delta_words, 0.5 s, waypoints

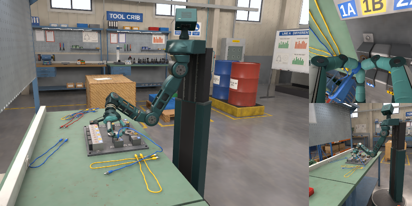R -190 497 1205, 34 86 -38, 39 24 89, 10, tips 0 -15 136, 9 5 136, -12 7 136. Base. Camera 1414, 1 24 97, 100 -2 0

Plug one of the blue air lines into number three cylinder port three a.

R left 4 down 5 away 5 tipaway 4 tipleft 6 close 9t500508494i493496494m511491489 B500500500
